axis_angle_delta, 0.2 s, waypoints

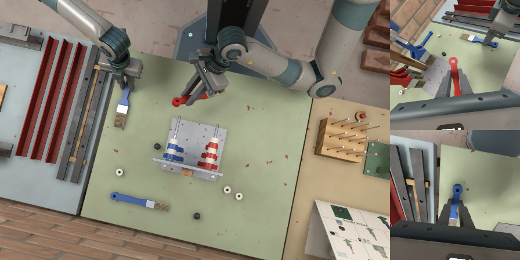R 374 -319 18, 26 0 -97, -1 100 0, 22. L 391 -91 136, 48 -37 -80, -77 -61 -18, 22. Base. Camera 594 -15 1166, -10 -3 -99, -22 98 -1

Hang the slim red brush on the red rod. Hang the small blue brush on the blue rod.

right position: 0.0 0.0 -0.2; rotation: 0.24 -0.86 0.44 0.1; gripper: 0.0
left position: 0.5 1.3 3.4; rotation: -0.51 -0.43 0.75 25.4; gripper: 0.0
base: 0.0 0.0 0.0
